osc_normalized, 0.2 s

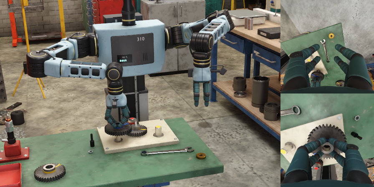R 382 -131 97, -1 1 -100, -24 -97 0, 4, tips 20 -10 128, 19 11 129, -19 14 130, -19 -16 131. L 556 163 227, 0 0 -100, 96 -30 0, 37, tips 19 27 131, 19 -27 131, -19 -26 131, -19 27 131. Base. Camera 1954 -373 796, -92 20 -34, 23 97 -4

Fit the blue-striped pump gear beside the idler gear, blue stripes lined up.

[-0.001, -0.004, -0.026, 0.000, 0.000, -0.021, 1.00, 0.000, 0.000, 0.000, 0.000, 0.000, 0.000, 0.000, 0.000, 0.000, 0.000, 0.000, 0.000, 0.000, 0.000, 0.000, 0.000, 0.000, 0.000, 0.34, 0.000, 0.000, 0.000, 0.000, 0.000, 0.000, 0.000, 0.000, 0.000, 0.000, 0.000, 0.000, 0.000, 0.000, 0.000]
